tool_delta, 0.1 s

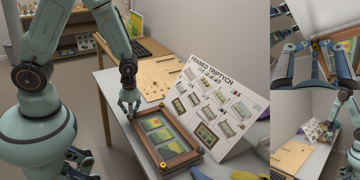R -27 601 644, 0 100 0, 91 0 -41, 27, tips 0 -22 146, 18 11 147, -18 11 147. Base. Camera 1478, 0 59 81, 100 1 0

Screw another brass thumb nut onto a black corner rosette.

R499500500500500445501t500500500i500499500m500500500 B500500500
